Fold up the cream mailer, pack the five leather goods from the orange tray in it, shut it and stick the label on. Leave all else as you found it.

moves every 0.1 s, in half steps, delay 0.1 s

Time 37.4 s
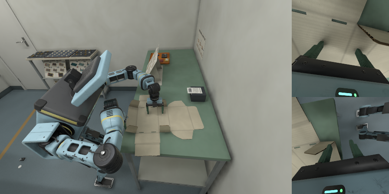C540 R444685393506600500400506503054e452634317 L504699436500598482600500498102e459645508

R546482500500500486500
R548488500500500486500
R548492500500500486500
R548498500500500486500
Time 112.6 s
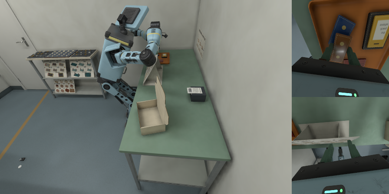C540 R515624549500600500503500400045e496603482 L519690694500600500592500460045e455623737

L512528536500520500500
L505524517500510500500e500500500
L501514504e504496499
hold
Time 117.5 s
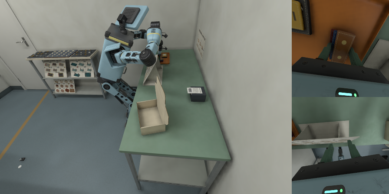C540 R515624549500600500503500400045e496603482 L530696663500600500485500401054e481628721

hold
hold
L500498500500500500534
hold
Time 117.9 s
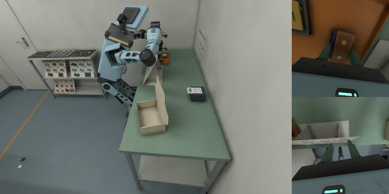C540 R515624548500600500503500400045e496603482 L530697663500600501485501401055e481628721

L500500500
hold
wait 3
L500502503
L501508504
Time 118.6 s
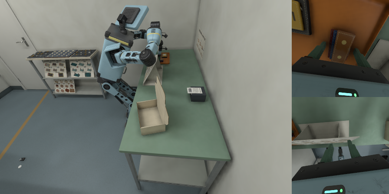C540 R515624548500600500503500400045e496603482 L530697663500600501485501401088e481628721

L500518503
L500518500
hold
hold
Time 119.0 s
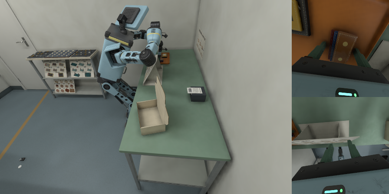C540 R515624548500600500503500400045e496603482 L530699664500600501485501401088e481629721

hold
L500506500500500500476
hold
hold
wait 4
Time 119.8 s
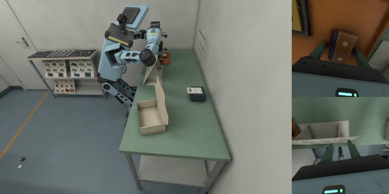C540 R515624548500600500503500400045e496603482 L530699664500600500485500401079e481629721

hold
L501486501500498500500
L504450507500496500500e498472507
L508436511500488500500
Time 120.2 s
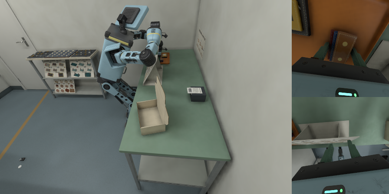C540 R515624548500600500503500400045e496603482 L530699664500600500485500401069e481629722

L508458517500476500500
L512484521500468500500
L514498523500464500500
L514500526500464500500
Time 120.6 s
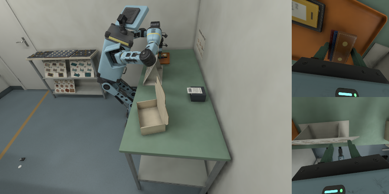C540 R515624548500600500503500400045e496603482 L533689667500600500501500400069e480624723

L515500527500464500500
L514500526500464500500
L514500526500464500500
L515498527500464500500
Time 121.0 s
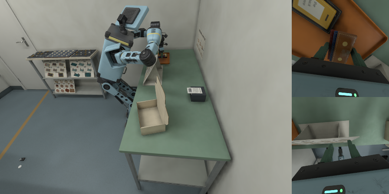C540 R515624548500600500503500400045e496603482 L536689673500600500529500404069e478625724

L515498527500464500500
L515500524501464499500
L515500524501464499500
L515500527500466500500
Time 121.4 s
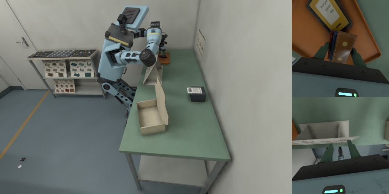C540 R515624548500600500503500400045e496603482 L539689679500600500554500416069e477625725

L515500527500466500500e500494500
L514500526500464500500
L514500526500464500500
L514500526500464500500
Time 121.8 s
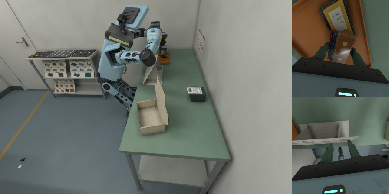C540 R515624549500600500503500400045e496603482 L542689685500600500575500433069e477624725

L514498526500464500500
L514500526500464500500
L515500527500464500500
L517500526500466500500
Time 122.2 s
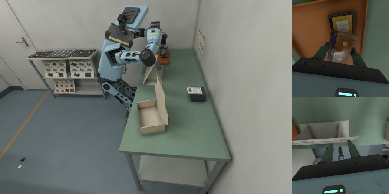C540 R515624548500600500503500400045e496603482 L545689690500600500588500453069e477624725

L515500524500466500500
L512508521500468500500
L510522519500476500500
L505528511501486499500
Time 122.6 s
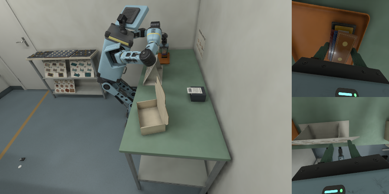C540 R515624548500600500503500400045e496603482 L548689695500600500598500478069e478625725

L501520504
L500508500
hold
hold
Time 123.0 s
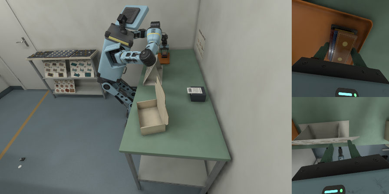C540 R515624548500600500503500400045e496603482 L549694697500600500599500487069e478627724

L500500500499500501520
hold
L500500500
hold
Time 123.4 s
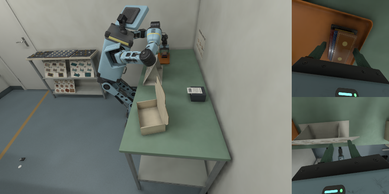C540 R515624548500600500503500400045e496603482 L549694697500600500599500487086e478627724

L500502500
L503506500
L503516500
L500530500
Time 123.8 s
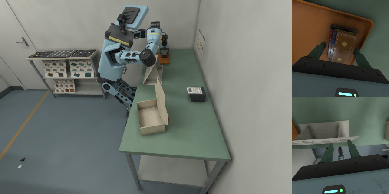C540 R515624548500600500503500400045e496603482 L550695697500600500599500487089e478627724

L500530500
L500516500
hold
hold
L500506500501500501478
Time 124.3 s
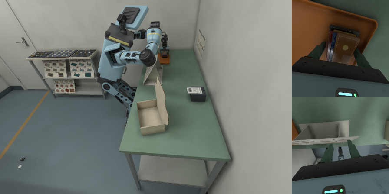C540 R515624548500600500503500400045e496603482 L550699697500600500599500487089e479629723

hold
hold
hold
hold
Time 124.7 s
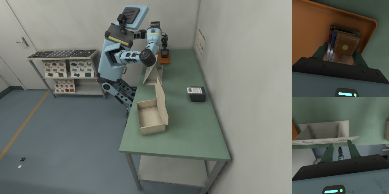C540 R515624548500600500503500400045e496603482 L550699697500600501599500487074e479629723

hold
L497492500
L497466500e497480506
L497430497500498500500e497464508
L494404491500496500500
L492394489500496500500
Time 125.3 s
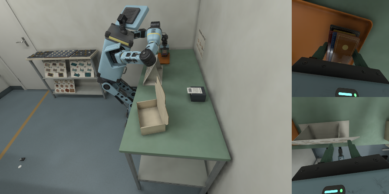C540 R515624549499600500503500400045e496603482 L549691697499600500599501488074e478625724

L489394486500496500500
L483398480500496500500
L476400473500494500500
L469408463
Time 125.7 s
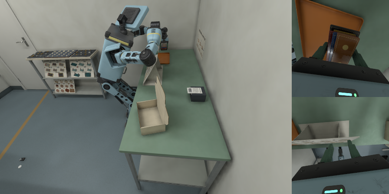C540 R515624549500600500503500400045e496603482 L547669693500600500600500491074e477617726

L461416448500496503500
L454428438500494503500
L450436431500494500500e500468497
L445444428500496500500
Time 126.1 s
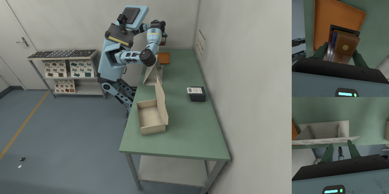C540 R515624548500600500503500400045e496603482 L538650683500600500600500495074e476611726

L443446427500496500500
L445448426499496501500
L445446426499494501500e516460479
L445446426e516446473
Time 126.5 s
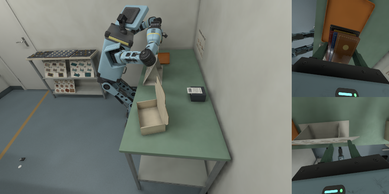C540 R515624548500600500503500400045e496603482 L526638667500600500600500498074e478605724

L443444424500496500500e519450471
L452454436499496501500e520462469
L468466456499496501500e513468476
L483484474
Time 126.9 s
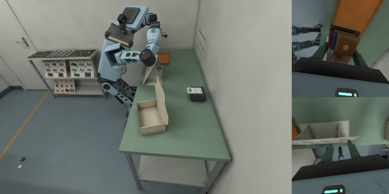C540 R515624548500600500503500400045e496603482 L514626652500600500600500502074e482595718

L493492487
hold
L499498499
hold
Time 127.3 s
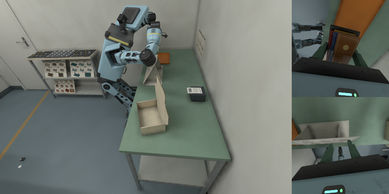C540 R515624548500600500503500400045e496603482 L512624648500600500600500503074e483592716

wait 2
E491499
E468497
E435493
E405489
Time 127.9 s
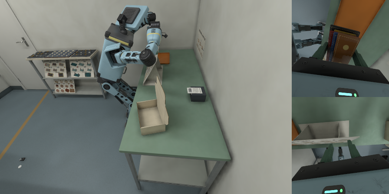C540 R515624548500600500503500400045e496603482 L512624648500600500600500503074e483592716

E386487
E386487
E404489
E437493
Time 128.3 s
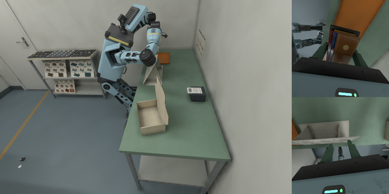C540 R515624548500600500503500400045e496603482 L512624648500600500600500503074e483592716

hold
hold
hold
hold
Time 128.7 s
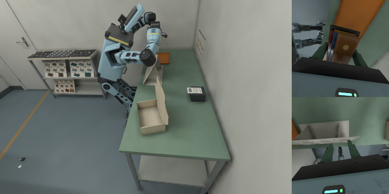C540 R515624548500600500503500400045e496603482 L512624648500600500600500503074e483592716

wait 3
B500499500
B499498500
B498496501
B498493501
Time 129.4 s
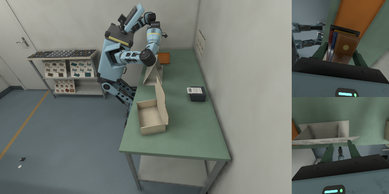C540 R515624548500600500503500400045e496603481 L512624648500600500600500503074e482592716

B497491501
B497490501
B496488501
B495486502
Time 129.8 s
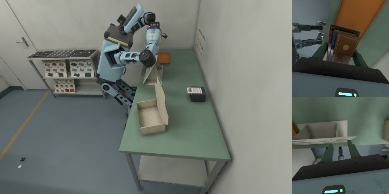C540 R514624545500600500503500400045e496603478 L510624645500600500600500503074e481592713

B494484502
B494483502
B494481502
B493479503
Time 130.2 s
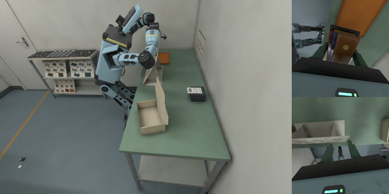C540 R512624539500600500504500400045e494603472 L508624638500600500600500504074e478592706

B492477503
B491476503
B491474503
B491473503
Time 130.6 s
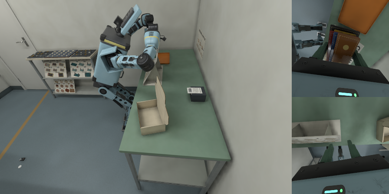C540 R510624529500600500505500400045e492603462 L505624629500600500600500505074e474592697

B490471503
B490470504
B490469504
B489467504
